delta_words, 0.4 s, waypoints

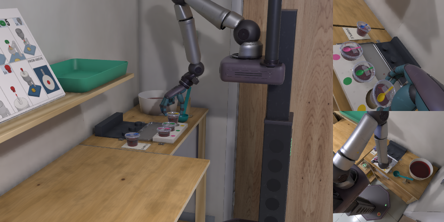R 32 564 2024, 0 100 0, -98 0 -18, 60, tips 15 8 124, 24 83 126, 6 82 126, -10 42 58, -21 41 52. Base. Camera 644, 0 26 96, 100 0 0

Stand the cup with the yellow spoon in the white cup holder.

R right 4 down 2 tipaway 0 close 14t500507500i499497500m500497499r500500500l501499502 B499500500
